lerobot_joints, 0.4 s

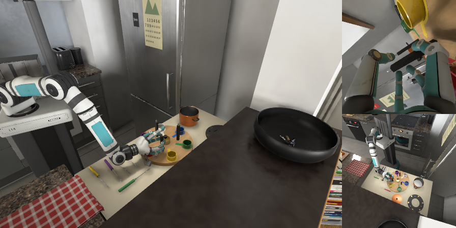R joints -42 69 86 122 74 111, 442 621 118, -11 99 -4, -99 -12 -1, 38, tips 0 -29 146, 55 -18 147, 16 21 146, -15 21 147, -100 -32 140. Torso joints 722. Base. Camera 1165 297 809, -73 40 -55, 47 88 0
{"j1.pos": -42.1, "j2.pos": 68.9, "j3.pos": 85.7, "j4.pos": 122.0, "j5.pos": 73.6, "j6.pos": 110.6, "grip.pos": 24, "thumb_x.pos": 0.0, "thumb_y.pos": -28.7, "thumb_z.pos": 146.4, "index_x.pos": 55.4, "index_y.pos": -18.3, "index_z.pos": 147.3, "middle_x.pos": 15.8, "middle_y.pos": 21.5, "middle_z.pos": 146.4, "ring_x.pos": -15.2, "ring_y.pos": 21.0, "ring_z.pos": 146.6, "little_x.pos": -100.2, "little_y.pos": -32.4, "little_z.pos": 139.8, "t1.pos": 722.4, "forward.pos": 0.0, "left.pos": 0.0, "turn_left.pos": 0.0}

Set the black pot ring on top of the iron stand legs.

{"j1.pos": -42.1, "j2.pos": 59.6, "j3.pos": 91.9, "j4.pos": 121.2, "j5.pos": 71.9, "j6.pos": 113.4, "grip.pos": 24, "thumb_x.pos": 0.0, "thumb_y.pos": -28.6, "thumb_z.pos": 146.4, "index_x.pos": 54.7, "index_y.pos": -18.3, "index_z.pos": 147.3, "middle_x.pos": 16.1, "middle_y.pos": 21.7, "middle_z.pos": 146.5, "ring_x.pos": -15.3, "ring_y.pos": 21.3, "ring_z.pos": 146.8, "little_x.pos": -100.1, "little_y.pos": -32.3, "little_z.pos": 140.2, "t1.pos": 722.4, "forward.pos": 0.0, "left.pos": 0.1, "turn_left.pos": 0.0}
